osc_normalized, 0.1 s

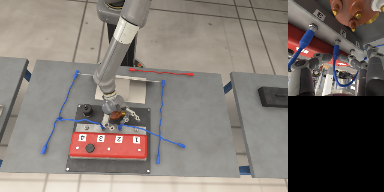R 711 171 140, 50 35 -79, -69 71 -12, 18, tips 0 -24 159, 30 96 176, 0 17 161, -30 96 176. Base. Camera 955 244 1055, -43 2 -90, -18 98 11

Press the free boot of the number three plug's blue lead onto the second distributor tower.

[-0.010, -0.002, 0.018, 0.000, 0.000, 0.000, 0.49, 0.000, 0.013, -0.001, 0.000, 0.009, -0.010, 0.000, 0.000, 0.000, 0.000, 0.019, -0.016, 0.000, 0.000, 0.000]
